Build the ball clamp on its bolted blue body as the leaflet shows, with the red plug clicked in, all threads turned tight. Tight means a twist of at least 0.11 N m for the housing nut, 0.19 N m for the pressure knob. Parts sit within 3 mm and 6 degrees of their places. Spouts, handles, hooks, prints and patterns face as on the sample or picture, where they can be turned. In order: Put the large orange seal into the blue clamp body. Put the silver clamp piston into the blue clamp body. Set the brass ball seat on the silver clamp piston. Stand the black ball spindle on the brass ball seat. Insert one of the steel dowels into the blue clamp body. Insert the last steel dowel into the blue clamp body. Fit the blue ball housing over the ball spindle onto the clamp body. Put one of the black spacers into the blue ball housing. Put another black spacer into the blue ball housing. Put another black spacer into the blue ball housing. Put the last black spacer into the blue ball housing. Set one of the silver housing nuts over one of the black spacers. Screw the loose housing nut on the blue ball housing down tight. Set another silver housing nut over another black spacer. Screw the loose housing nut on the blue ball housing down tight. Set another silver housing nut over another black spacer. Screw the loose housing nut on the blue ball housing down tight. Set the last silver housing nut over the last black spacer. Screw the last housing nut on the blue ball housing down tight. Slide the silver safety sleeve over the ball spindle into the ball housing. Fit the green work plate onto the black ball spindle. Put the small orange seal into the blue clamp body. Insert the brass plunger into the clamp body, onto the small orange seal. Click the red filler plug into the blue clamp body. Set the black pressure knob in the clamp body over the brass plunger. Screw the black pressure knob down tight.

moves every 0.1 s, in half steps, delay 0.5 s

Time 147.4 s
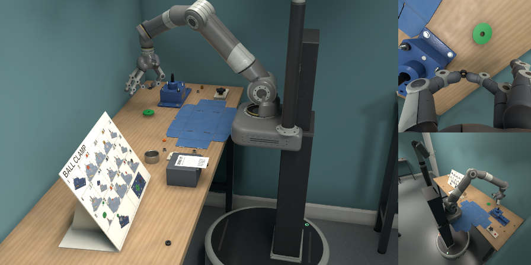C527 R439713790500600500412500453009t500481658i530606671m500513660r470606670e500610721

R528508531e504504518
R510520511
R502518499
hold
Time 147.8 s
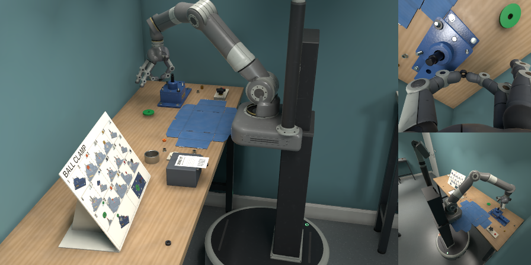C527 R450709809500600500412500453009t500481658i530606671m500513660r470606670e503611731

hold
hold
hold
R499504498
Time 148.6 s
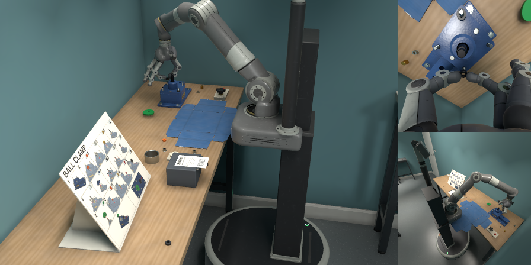C527 R457712816500600500412500453009t500481658i530606671m500513660r470606670e504612735

R499506503
R500504500
hold
R501502497
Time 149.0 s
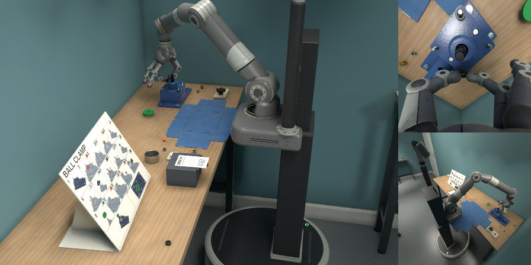C527 R457713816500600500411500453009t500481658i530606671m500513660r470606670e503612735

hold
hold
R500498500
hold
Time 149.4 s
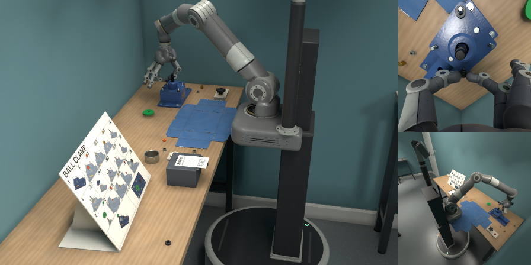C527 R457715817500600500411500453009t500481658i530606671m500513660r470606670e503613735

hold
R500508500
R500516500
R500518500
R500516500
hold
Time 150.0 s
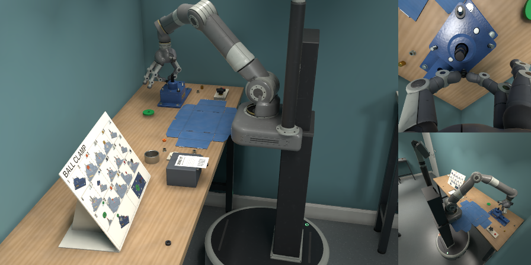C527 R457715816500600500411500453009t500481658i530606671m500513660r470606670e503613735

hold
R500500500
hold
hold
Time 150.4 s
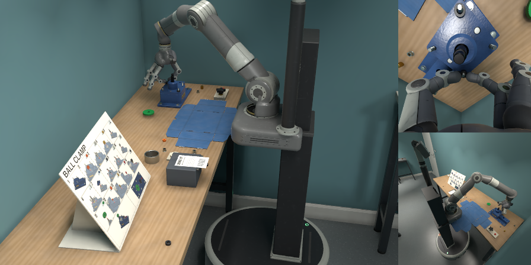C527 R457718816500600500411500454009t500481658i530606671m500513660r470606670e502614736

Rt500502499m500498499
R500498500t500500501m500499500
Rt500498500m500502500
Rt500497500m500503500
Rt500495500i500503498m500507500r500503498
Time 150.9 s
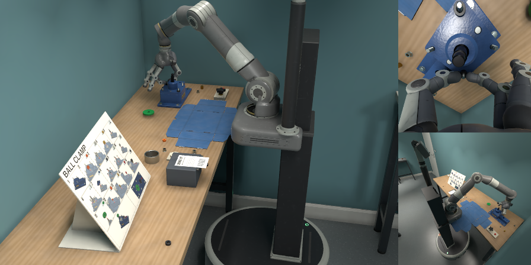C527 R457719816500600500411500453009t500481658i530606671m500513660r470606670e502614736

Rt500498500i500511493r500510494
Ri500513491r500511493
Ri500513491r500511493
R500496500i500509493r500509493
R500480500i500506495r500507494
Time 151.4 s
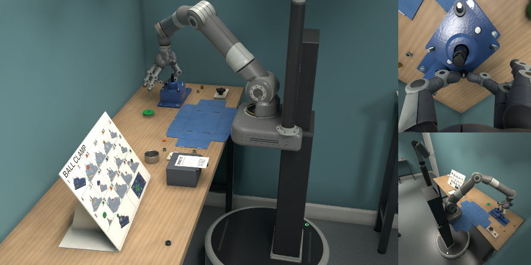C527 R457719816500600500411500453013t500479658i530606671m500515660r470606670e502614736

R499458498i500503497
R498438492500498500500i500502498
R493426481498494501500t500496500m500504500r500502499
R482432460500486500500t500495500i500501499m500505500
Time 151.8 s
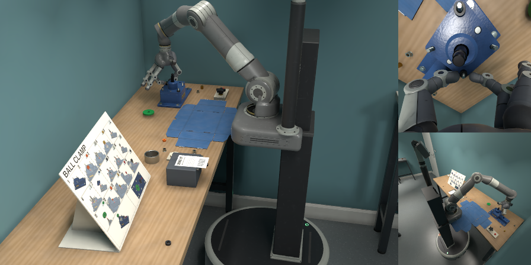C527 R457719816500600500411500453019t500477658i530620661m500520660r470619662e502614736

R471446438500480500500e512474459
R464472417499474498500
R461494410499472498500
R459508407499470498500
